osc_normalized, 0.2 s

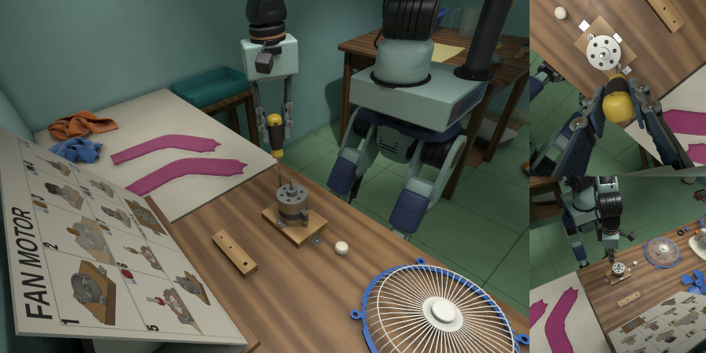R 430 -48 1009, 2 2 -100, 86 -51 1, 31. Base. Camera 789 385 1338, -46 -63 -63, -76 65 -10

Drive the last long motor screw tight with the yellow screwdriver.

[0.006, 0.000, 0.005, -0.016, -0.008, 0.713, 0.71, 0.000, 0.000, 0.000]
